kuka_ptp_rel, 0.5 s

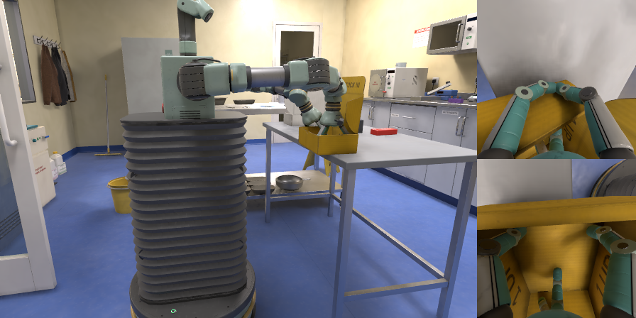R joints 94 9 -104 65 -109 95 63, 588 -36 817, -1 1 -100, -80 60 1, 103, tips 0 -61 147, 52 30 147, -49 31 146. L joints 91 31 -101 97 -145 79 83, 638 137 831, 54 -3 -84, 73 52 45, 14, tips 0 5 145, 6 -4 144, -28 -17 145. Torso joints 259. Base. Camera 9 -1133 1071, 17 95 -25, 98 -17 -1

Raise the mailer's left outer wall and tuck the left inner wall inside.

R: PTP_REL {A1 0.02, A2 0.03, A3 0.01, A4 0.12, A5 -0.02, A6 -0.01, A7 0.10}
R: GRIP(103.7)
R: SET_thumb({thumb_x 0.0, thumb_y 1.1, thumb_z 0.4})
R: SET_middle({middle_x -3.9, middle_y -1.0, middle_z 0.7})
L: PTP_REL {A1 0.30, A2 0.11, A3 -0.14, A4 0.25, A5 0.17, A6 0.04, A7 0.09}
L: GRIP(11.2)
L: SET_thumb({thumb_x 0.0, thumb_y -2.3, thumb_z -0.7})
L: SET_index({index_x -1.4, index_y 0.3, index_z -0.3})
L: SET_middle({middle_x 1.3, middle_y 1.5, middle_z -1.0})
